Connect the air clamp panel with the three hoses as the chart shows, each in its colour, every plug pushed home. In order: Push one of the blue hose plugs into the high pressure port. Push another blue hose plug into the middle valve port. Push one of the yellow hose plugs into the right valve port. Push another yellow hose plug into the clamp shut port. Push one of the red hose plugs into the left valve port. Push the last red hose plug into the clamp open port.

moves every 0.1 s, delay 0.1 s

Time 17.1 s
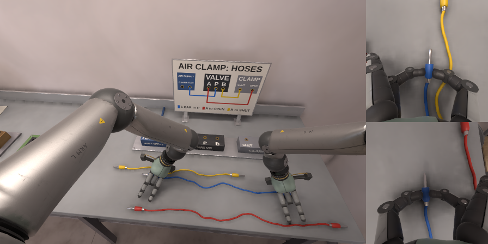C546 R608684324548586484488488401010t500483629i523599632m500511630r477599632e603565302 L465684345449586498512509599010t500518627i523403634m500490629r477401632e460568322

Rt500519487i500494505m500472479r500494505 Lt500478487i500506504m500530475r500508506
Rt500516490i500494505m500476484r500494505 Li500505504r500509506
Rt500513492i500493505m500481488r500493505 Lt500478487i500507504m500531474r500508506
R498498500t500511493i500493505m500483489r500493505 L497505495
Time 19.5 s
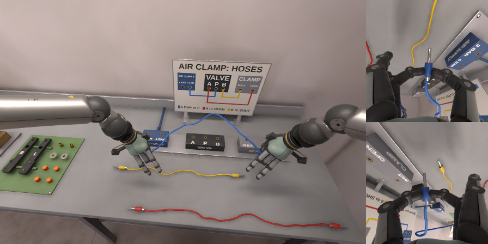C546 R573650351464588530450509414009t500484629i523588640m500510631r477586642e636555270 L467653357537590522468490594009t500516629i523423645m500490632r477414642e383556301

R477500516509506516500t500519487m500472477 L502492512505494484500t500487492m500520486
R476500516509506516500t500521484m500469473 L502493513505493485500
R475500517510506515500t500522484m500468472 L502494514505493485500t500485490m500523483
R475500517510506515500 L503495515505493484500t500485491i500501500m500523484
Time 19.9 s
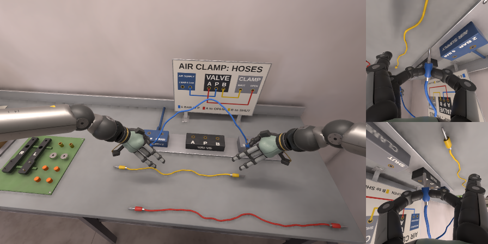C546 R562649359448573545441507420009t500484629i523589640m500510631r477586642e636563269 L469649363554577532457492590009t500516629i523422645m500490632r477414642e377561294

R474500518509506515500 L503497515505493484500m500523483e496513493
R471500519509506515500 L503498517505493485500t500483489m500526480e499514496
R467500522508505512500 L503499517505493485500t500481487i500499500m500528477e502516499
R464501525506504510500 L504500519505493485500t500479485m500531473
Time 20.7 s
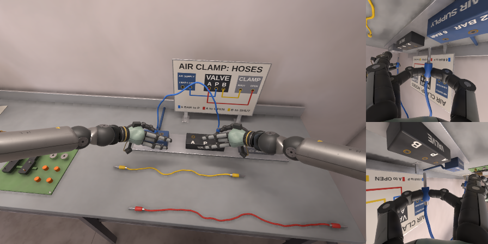C546 R533650381437547562430501428009t500484630i523589640m500510631r477586642e619579286 L473649383572547551442502581009t500516629i523422645m500489632r477414642e382574296

R484512522e473511520 L506512524t500484489i500502501m500525481r500499499
R493512515 L503511515t500486492m500522485
R498507506t500521484m500470473 L501505507t500487492
Rt500518487i500498501m500474479r500501499 Lt500488493m500519488r500502501
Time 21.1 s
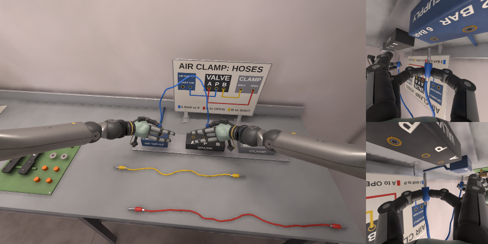C546 R527655390437547562430501428009t500484630i523589640m500510631r477586642e611582291 L475654393572547551441502581009t500516629i523424646m500489632r477413641e388578300

Rt500514490i500497502m500478484r500499500 Li500499499r500503502
R500499499t500511493m500483489 Lr500504502
Rr500503498
Ri500501499r500506496
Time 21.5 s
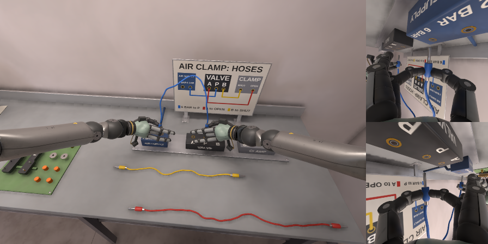C546 R526655391437547562430501428009t500484630i523586642m500510631r477581645e611582292 L475654394572547551441502581009t500516629i523424645m500489632r477416643e388578301

R501499499 L501499499r500502501
R502499499 L502499499
hold
hold
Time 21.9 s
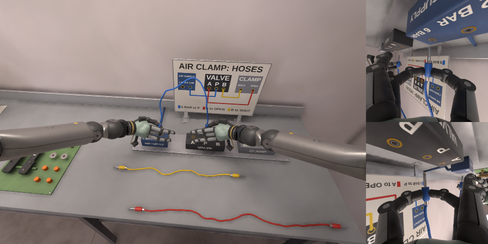C546 R527655391437547562430501428009t500483630i523583644m500510631r477582644e611582292 L475654394572547551441502581009t500516629i523423645m500489632r477419644e389578301

hold
hold
hold
hold
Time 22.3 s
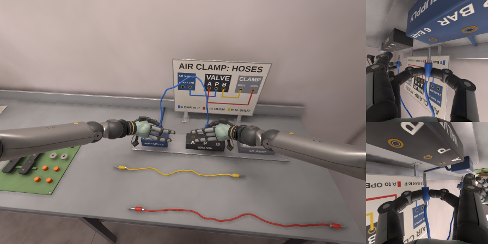C546 R527655391437547562430501428009t500483630i523583644m500510631r477582644e611582292 L475654394572547551441502581009t500516629i523423645m500489632r477419644e389578301

R500502497 L500500500502500497500
R499504495500500501500 L500501500505500495500
R499506494 L500502500506501494500t500487492i500499500m500520486r500501500
R499505495500501501500 L499502500506501494500t500488493m500519488
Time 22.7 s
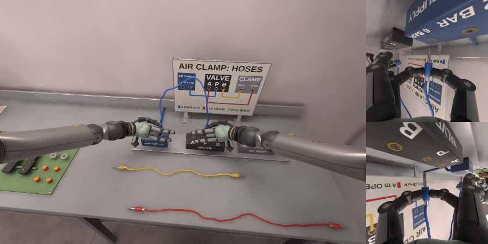C546 R526657390437547562430500428009t500483630i523583644m500510631r477582644e611584291 L475654394574541553441501581009t500516629i523423645m500489632r477419644e389582300

R500505495 L499502500506500494500
R500505495 L500502500505500494500r500502501
R500507496 L500504499503500496500
R500508498 L500507499
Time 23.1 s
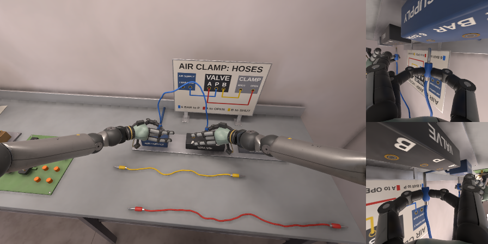C546 R526660388437547562430500429009t500483630i523583644m500510631r477582644e610586290 L475656395578531555442500582009t500516630i523422645m500489632r477421645e391587299

R500508498 L500507499
R501507499 L501506499
R501508499 L500507499
R500509499 L500509498
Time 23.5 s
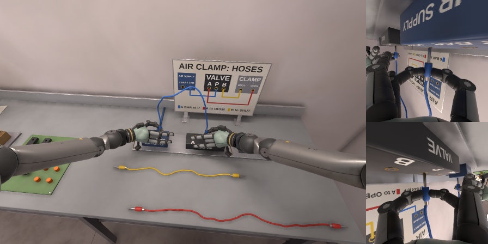C546 R526663388437546562430500429009t500483630i523583644m500510631r477582644e609588290 L475659395578530555442500581009t500516630i523422645m500489632r477422645e393590299

R500510498 L500510498
R500510498 L500510499
R501509498500500500500t500513491i500506496m500480485r500506496 L500509498t500486491m500522484
Rt500515490m500477482 Lt500484489m500525481
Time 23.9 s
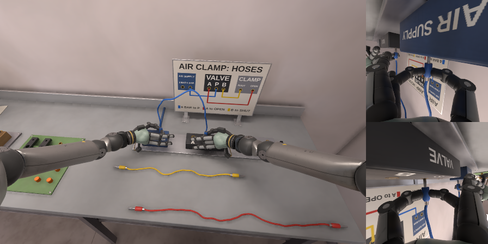C546 R526667389437546563430500429009t500483630i523583644m500510632r477582644e607591291 L475662396578529556442500581009t500516629i523422645m500489632r477422645e395593300

Rt500517488m500474479 Lt500482487m500527478
Rt500519486m500472476r500506496 Lt500480486m500530475
Rt500521485m500469473 Lt500478484m500532471
Rt500522484m500468471 Lt500478483m500533470
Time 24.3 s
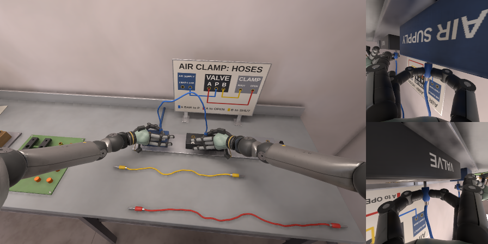C546 R526667389437546563430500429009t500484629i523584643m500510631r477583644e607591291 L475663396578529556442500581009t500516629i523422645m500489632r477422645e395593299

hold
Rt500522483
hold
hold
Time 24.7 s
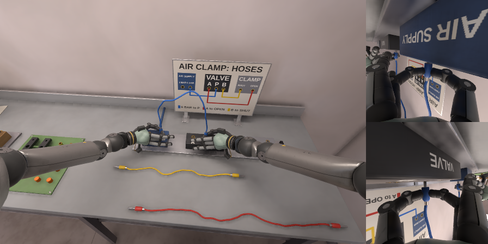C546 R526667389437546563430500429009t500484630i523584643m500510631r477583643e607591291 L475663396578529556442500581009t500516629i523422645m500489632r477422645e395593299

R500509498 L500509498
R500516498 L500515498
R501521497 L499520497
R501524497 L499524497
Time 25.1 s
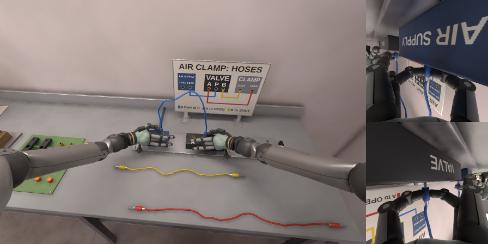C546 R526669390437544563430501429009t500484630i523584643m500510631r477583643e605593293 L475665397578528556442499581009t500516629i523422645m500489632r477422645e397595301

R500520498 L500520498
R501512497
R501508497 L499508497
R501502498 L499503497498500501500
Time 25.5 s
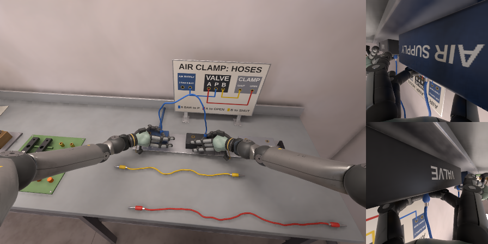C546 R526671390437545563430501429009t500484630i523584643m500511631r477583643e604594292 L475666397578529556442499581009t500515629i523422645m500489632r477422645e398596301

R500498498 L499499497
R500496498 L499497497
R500498498e498497503 L499499497
R500500498 L499501497
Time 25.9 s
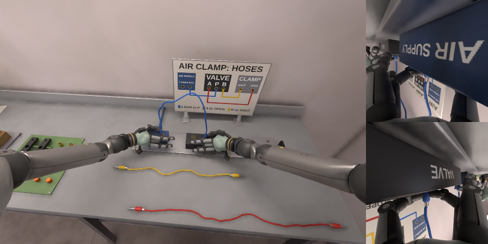C546 R526670388437546562430500429009t500484630i523584643m500510631r477583643e606592290 L475666395578530556442500581009t500515629i523422645m500489632r477422645e396594298

R500501498t500519486i500504498m500471476r500504497
Rt500516489i500502499m500476481r500502499
Rt500513491m500480485r500503498
Rt500515490i500501499m500477483r500504497
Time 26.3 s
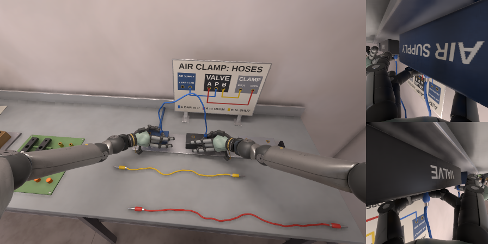C546 R526671388437546563430500429009t500484630i523586642m500510631r477584643e605592291 L475666395578529556442500581009t500515629i523422645m500489632r477422645e396595299

Rt500513492m500481487r500503498 Lt500483488m500528478
Rt500505497m500493496r500501499 L499500497t500494496m500511494
R501500498t500499500i500502499m500501500r500501500 L499499497t500501500m500501500
Lm500499500
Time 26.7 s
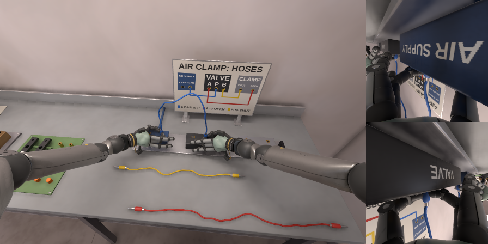C546 R526671388437546563430500429010t500483630i523583644m500510631r477581645e605592291 L475666395578530556442500581010t500516629i523422645m500489632r477422645e396595299

Rt500498500m500502500 Lt500501500
Rt500498500 Lt500501500m500499500
Rt500497500i500504498m500505500r500504498 Lt500503500m500497500
Rt500494500i500506496m500507500r500509494 Lt500507500i500492496m500492499r500492496
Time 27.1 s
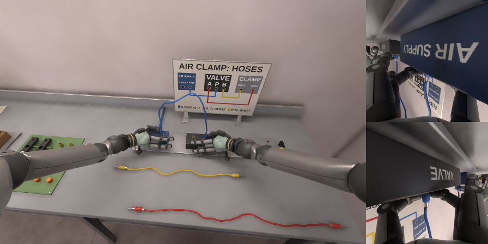C546 R526671388437546562430500429014t500481630i523587642m500513631r477584643e606592291 L475666395578530556442500581013t500518629i523422645m500487633r477422645e396594298

Rt500493499i500509494m500510499r500509494 Lt500509499i500486492m500490498r500486492
Rt500495499i500507495r500512491 Lt500507499i500486492r500486492
Rt500498499i500510492 Lt500503500i500487491r500487491
R500499499m500502500r500508494 Lt500500501i500488492r500488491
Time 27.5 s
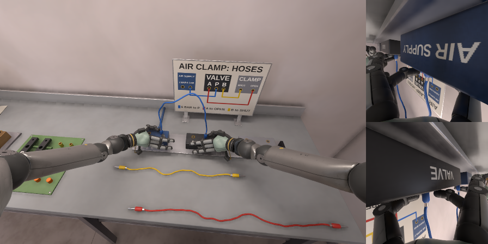C546 R526671388437546562430500429028t500476629i523594637m500522631r477594637e606592291 L475666395578530556442500581029t500525628i523408637m500478631r477408637e396594298

Ri500507494 Lt500499501i500490493r500490492
Ri500507494r500504497 Lt500499500
R501498498t500500501i500504496r500504496 L499498498i500497498
R506494493i500504496r500504496 L492496494
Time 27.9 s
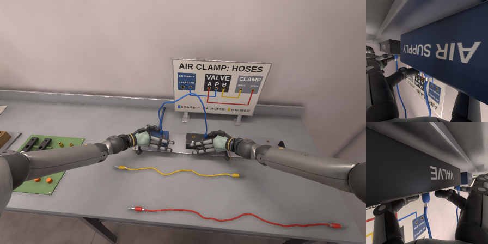C546 R526671388437546562430500429029t500476628i523600631m500522631r477598633e606592290 L475666395578530555442500581029t500524629i523399631m500478631r477398630e396594298

R512490487i500502498 L484493488e487490496
R518487481500500499500r500502498 L477490482500501502500e479483493
R520485477499499497500r500505495 L475488479499502505500
R516487481496496493500 L479491482497504510500
